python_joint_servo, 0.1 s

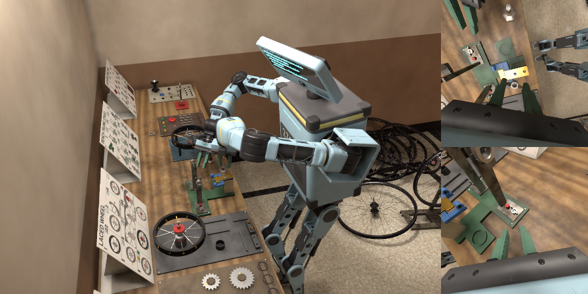R joints 81 69 -103 112 -103 24 -6, 443 -259 63, 43 52 -74, 77 -64 0, 24. L joints 111 -5 -107 89 -76 72 -31, 361 -103 170, 0 0 -100, -86 51 0, 33. Torso joints 516. Base. Camera 679 1129 1166, -19 -79 -58, -97 25 -1
right.servo_j([1.408, 1.201, -1.790, 1.956, -1.806, 0.421, -0.105])
right.gripper.move(0.024)
left.servo_j([1.937, -0.091, -1.874, 1.546, -1.328, 1.258, -0.542])
left.gripper.move(0.033)
torso.move(0.516)
base.move(0.000, 0.000, 0.000)

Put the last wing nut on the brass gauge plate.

right.servo_j([1.408, 1.201, -1.790, 1.955, -1.804, 0.420, -0.107])
left.servo_j([1.937, -0.092, -1.874, 1.544, -1.327, 1.259, -0.541])
left.gripper.move(0.001)
